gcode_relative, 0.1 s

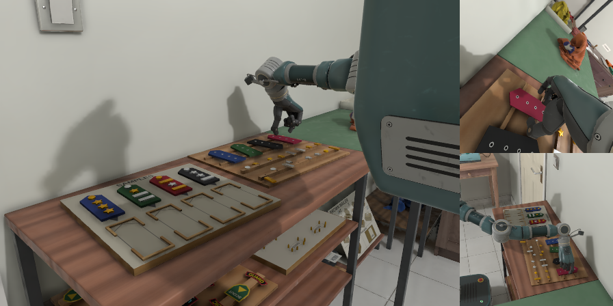R 662 -488 890, -1 7 -100, 2 -100 -7, 39, tips 15 10 114, 15 84 116, 6 44 75, -10 40 66, -21 39 59. Base. Camera -37 399 1175, 70 -65 -30, -68 -73 -1

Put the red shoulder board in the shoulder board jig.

G91 G1 X-0.3 Y-0.4 Z-2.3 A0.1 B0.1 C0.1 S38.9
